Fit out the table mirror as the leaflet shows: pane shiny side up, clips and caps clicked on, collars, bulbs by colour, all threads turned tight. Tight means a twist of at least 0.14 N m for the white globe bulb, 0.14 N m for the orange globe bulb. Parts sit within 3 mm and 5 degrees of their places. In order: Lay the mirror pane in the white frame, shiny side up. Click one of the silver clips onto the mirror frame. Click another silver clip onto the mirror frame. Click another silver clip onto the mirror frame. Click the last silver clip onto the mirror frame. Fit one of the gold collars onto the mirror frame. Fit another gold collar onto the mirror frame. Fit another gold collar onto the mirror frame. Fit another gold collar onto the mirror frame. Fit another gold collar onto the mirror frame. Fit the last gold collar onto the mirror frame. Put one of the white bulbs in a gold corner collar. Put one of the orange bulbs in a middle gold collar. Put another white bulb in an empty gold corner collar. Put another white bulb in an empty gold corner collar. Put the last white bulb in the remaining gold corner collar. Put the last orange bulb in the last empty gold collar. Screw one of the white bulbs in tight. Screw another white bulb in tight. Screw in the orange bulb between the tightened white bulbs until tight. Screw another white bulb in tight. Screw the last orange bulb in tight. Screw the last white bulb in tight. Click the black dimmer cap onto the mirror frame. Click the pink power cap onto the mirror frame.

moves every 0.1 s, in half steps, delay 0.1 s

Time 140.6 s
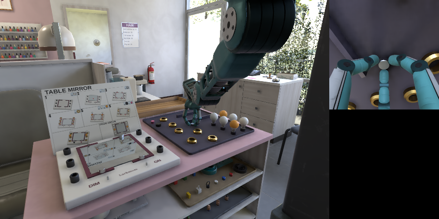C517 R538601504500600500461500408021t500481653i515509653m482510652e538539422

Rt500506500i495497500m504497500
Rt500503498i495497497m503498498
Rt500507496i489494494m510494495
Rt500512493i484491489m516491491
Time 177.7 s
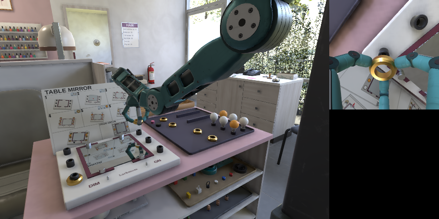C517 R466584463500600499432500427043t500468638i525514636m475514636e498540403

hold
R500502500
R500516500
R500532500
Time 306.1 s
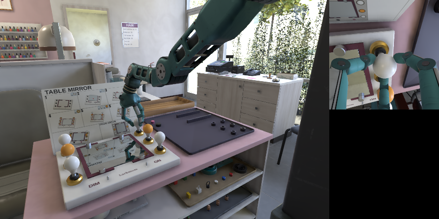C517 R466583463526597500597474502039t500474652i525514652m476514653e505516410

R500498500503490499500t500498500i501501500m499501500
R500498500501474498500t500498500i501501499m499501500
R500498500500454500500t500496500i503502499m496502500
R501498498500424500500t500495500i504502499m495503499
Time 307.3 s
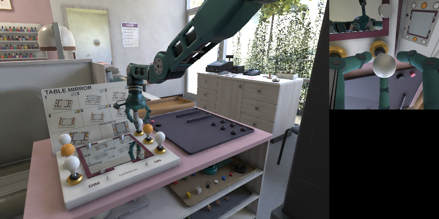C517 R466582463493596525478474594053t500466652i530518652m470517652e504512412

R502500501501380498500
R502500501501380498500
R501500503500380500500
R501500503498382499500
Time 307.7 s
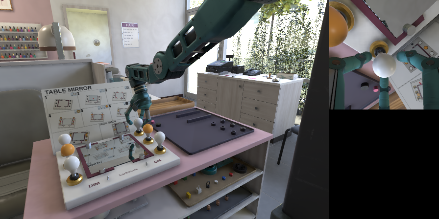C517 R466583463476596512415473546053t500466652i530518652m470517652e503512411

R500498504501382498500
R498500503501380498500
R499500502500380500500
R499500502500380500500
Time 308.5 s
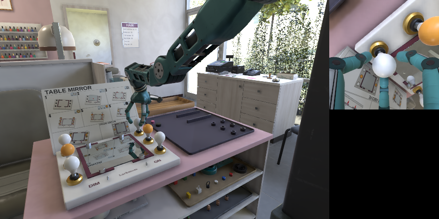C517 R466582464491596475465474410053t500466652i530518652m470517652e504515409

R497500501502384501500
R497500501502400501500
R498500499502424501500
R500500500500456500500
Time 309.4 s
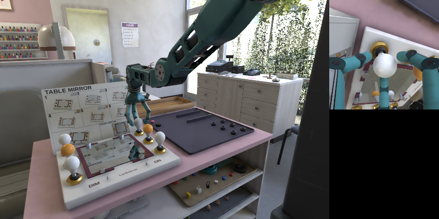C517 R466583464511597476539474411053t500466652i530518652m470517652e505517408

hold
Rt500504500
Rt500504500i496498500m504498500
Rt500504500
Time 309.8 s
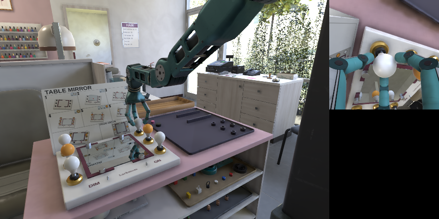C517 R466583464510597476538474411045t500470652i527516652m474515652e505517408

Rt500504500i496498500m504498500
Rt500504500i501501500m499500500
Rt500503499i495497498m505497498
Rt500508497i488493495m512493495
R500500500500502500500t500512494i482490492m518490492
R502498501500518500500t500512495
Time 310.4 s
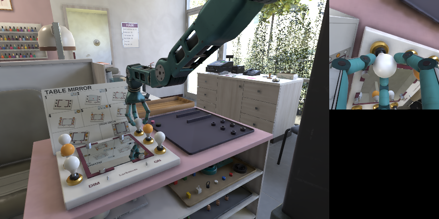C517 R466583464510597476538474411039t500474652i525514652m476514652e505517408

R503498499500542500500m516491493
R504498500500576500500t500511496i484491493
R505498499500602500500
R505498499500616500500
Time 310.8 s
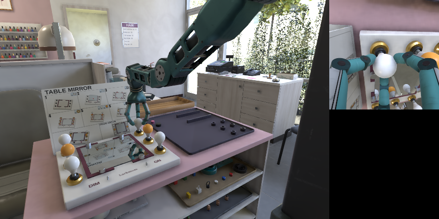C517 R466583464498597474493474404038t500474652i525514652m476514652e505517408

R505498496500620500500
R505498496498620499500
R503498495498620499500
R503498495498620499500
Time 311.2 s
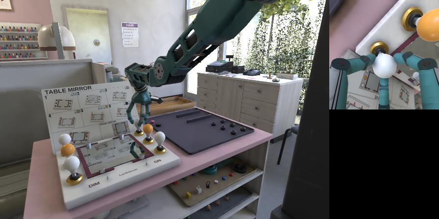C517 R466583464481596482430474434038t500474652i525514652m476514652e504516409

R501498494500620500500
R501498494500620500500
R499498495500620500500
R499498495499620502500
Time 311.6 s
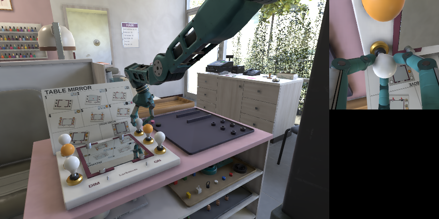C517 R466583463475597506405474519038t500474652i525514652m476514652e503513411

R496498495499620502500
R496498495499620502500
R495498497500620500500
R495498497499620502500
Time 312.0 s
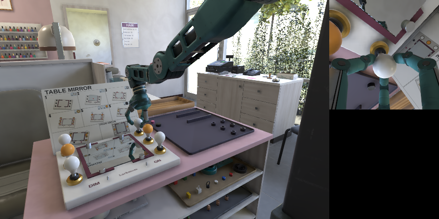C517 R466583463487596523453474584038t500474652i525514652m476514652e503512411

R494498499499620502500
R496498500499620502500
R495498501500620500500
R495498501502620501500
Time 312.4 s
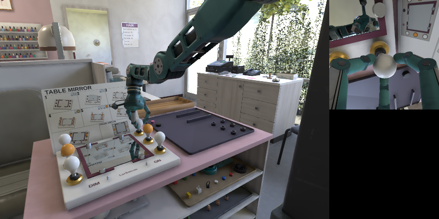C517 R466583463509597524532474591038t500474652i525514652m476514652e504512412

R496498502502620501500
R497498505501620503500
R497498505502618501500
R498498503502600501500
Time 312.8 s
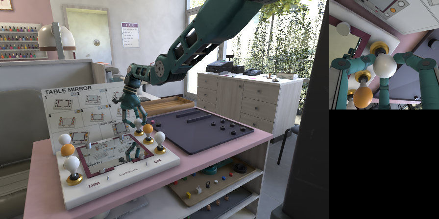C517 R466583463524597509589474536038t500474652i525514652m476514652e505515410

R499498502502576501500
R499498502502546501500
hold
hold
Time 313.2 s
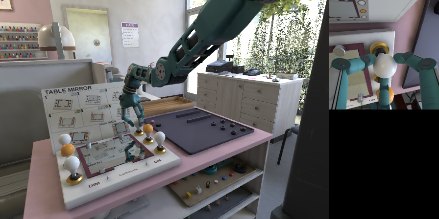C517 R465583463526597500597474501038t500474652i525514652m476514652e505516409

hold
Rt500507497i490495496m510495496
R500498500500498500500t500501500i498499500m502499500
R500498500500494500500t500499500i501500500m499500500
R500498500500488500500t500498500i501501500m499501500
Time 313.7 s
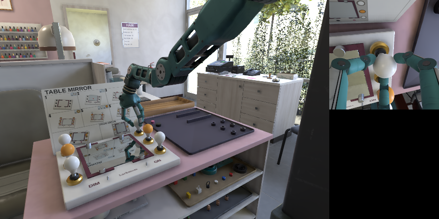C517 R465583463526597501597474502040t500474652i526515652m475514652e505516409

R501500498498472499500t500498500i501501500m499501500
R501500498498450499500t500498500i502501500m498501500
R502500497500420500500t500495500i504502500m496502500
R503500495500396500500t500495500
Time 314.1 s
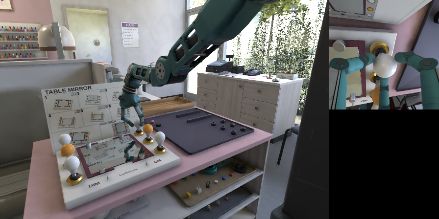C517 R465583463525597508593474527045t500471652i527516652m473516653e505515410

R504502493500384500500t500496500i502501500m498501500
R505500496500380500500
R504500498498380499500t500499500
R503500499498382499500
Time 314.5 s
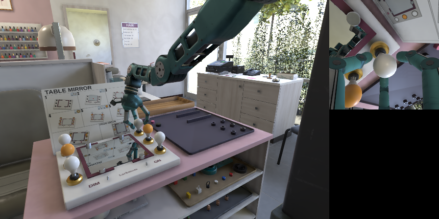C517 R466583463511596524543474586052t500466652i530517652m470517653e504514411

R503500499498382499500
R504500500500380500500
R503498502500380500500
R504500500501380498500
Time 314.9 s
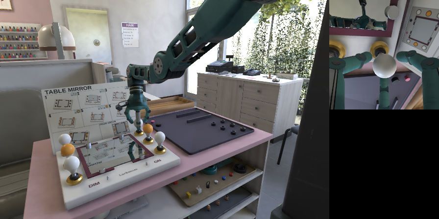C517 R466583463490596524464474590052t500466652i530517652m470517653e503512412

R502498501501382498500
R501500503500382500500
R500500504500382500500
R501500503501380498500
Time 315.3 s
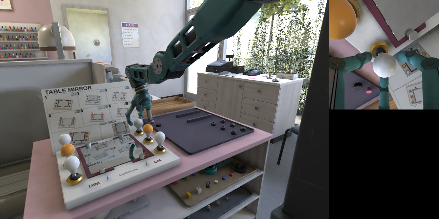C517 R466583463475596509410473533052t500466652i530517652m470517653e503512411

R499500502501380498500
R498500503501380498500
R496500502500382500500
R496500502500382500500
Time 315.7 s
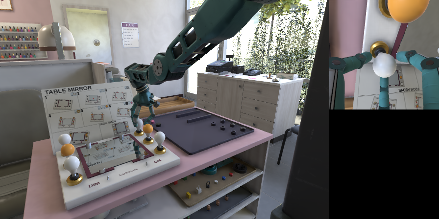C517 R466583464477597487415474454052t500466652i530517652m470517653e503514410

R496500502500380500500
R497500501502382501500
R497500501502382501500
R497502501502386501500
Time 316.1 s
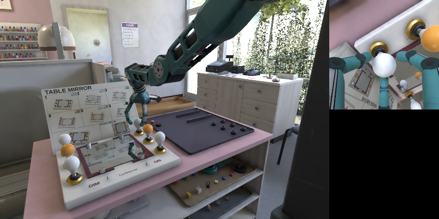C517 R466583464494596474478474406052t500466652i530517652m470517653e504516409

R497500501502404501500
R497500501500430500500
R500500500500462500500
hold
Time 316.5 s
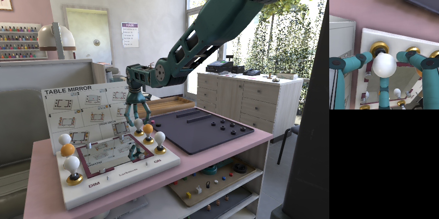C517 R466583464510596476536474410052t500466652i530517652m470517653e505516409

R501500498500498500500
hold
R500500500t500502500i498499500m503499500
Rt500504500i496498500m504497500
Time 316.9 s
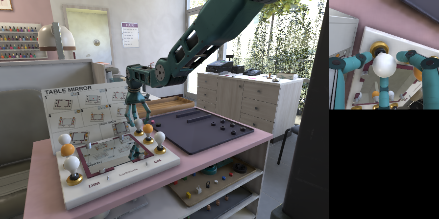C517 R466583464511597476538474411052t500466652i530517652m471517653e505517409

hold
Rt500504500i496498500m504497500
Rt500504500i496498500m504497500
Rt500504500i496498500m501500500
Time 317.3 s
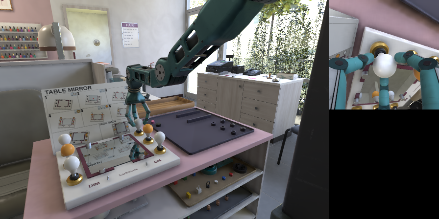C517 R466583464511597476538474411042t500471652i526515653m475515653e505517409

Rt500504501i501500500
Rt500501500i497498499m504498499
Rt500505498i491495497m511494496
Rt500509496i485491494m516491493
R500500500500504500500t500510495i484491493m517491492
R502498501500524500500t500510496m516491493
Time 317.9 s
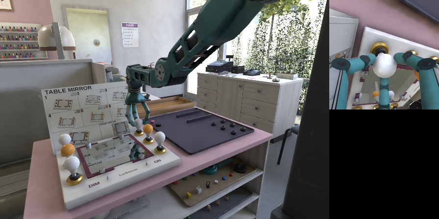C517 R466583464511597476538474411039t500474652i525514653m476514653e505517409

R502498501500548500500i484491493m516491493
R504498500500580500500t500510496
R505498499500606500500i484491493m517491493
R505498499500618500500t500511496i483491493
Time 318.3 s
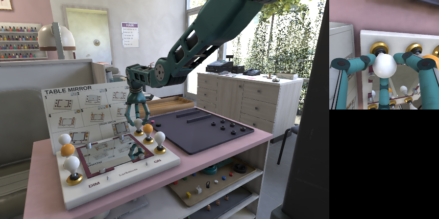C517 R466583464500597474499474403038t500474652i524514652m476514652e505517409

R504498498500620500500
R505498496500620500500
R503498495500620500500
R503498495498620499500
